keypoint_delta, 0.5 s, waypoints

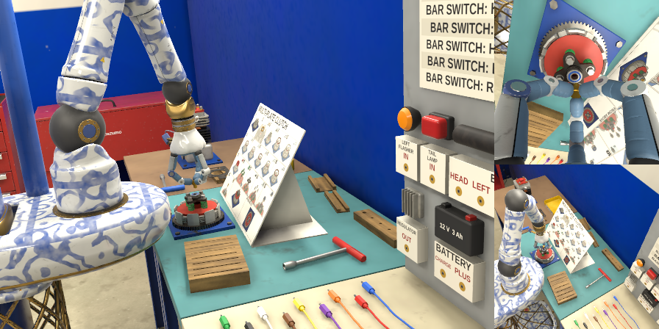R -176 442 1378, 6 100 2, 97 -6 24, 10, tips 0 -13 132, 10 6 132, -11 7 132. Base. Camera 1355, -2 28 96, 100 9 0

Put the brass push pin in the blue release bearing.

R497508501507499503489500498t500507495i491495494m509494494 B500500500
